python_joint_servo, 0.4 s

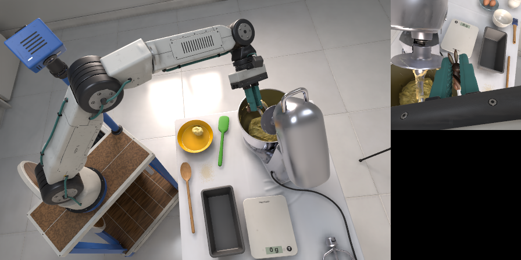R joints -70 39 70 129 -90 89, 625 552 377, 66 -45 -60, -30 -89 33, 12. Camera 828 171 1120, -37 24 -90, 76 64 -14
arm.servo_j([-1.230, 0.678, 1.216, 2.256, -1.567, 1.547])
arm.gripper.move(0.012)

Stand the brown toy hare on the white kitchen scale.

arm.servo_j([-1.136, 0.551, 1.532, 2.186, -1.364, 1.640])
arm.gripper.move(0.009)
